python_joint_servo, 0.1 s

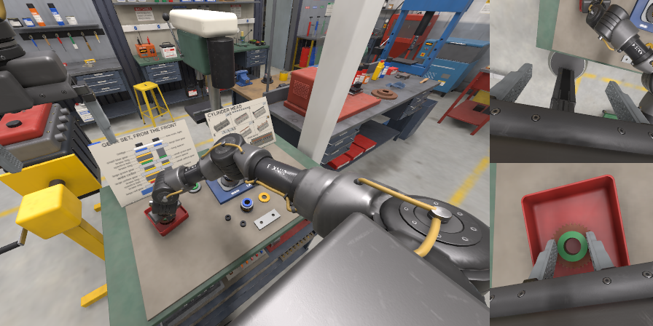R joints 76 0 -113 65 -44 -26 -42, 647 -2 46, 49 12 -87, 23 -97 0, 44. L joints 160 -2 -138 96 -29 65 -166, 454 56 555, 0 0 -100, 0 -100 0, 110. Torso joints 922. Base. Head -35 43. Camera 118 -48 724, 60 -42 -68, -57 -82 0
right.servo_j([1.332, 0.003, -1.979, 1.135, -0.764, -0.462, -0.727])
right.gripper.move(0.044)
left.servo_j([2.794, -0.030, -2.416, 1.678, -0.504, 1.131, -2.902])
left.gripper.move(0.110)
torso.move(0.922)
base.move(0.000, 0.000, 0.000)
head.move(-0.610, 0.749)

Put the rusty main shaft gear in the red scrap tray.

right.servo_j([1.330, 0.002, -1.980, 1.131, -0.761, -0.460, -0.729])
right.gripper.move(0.056)
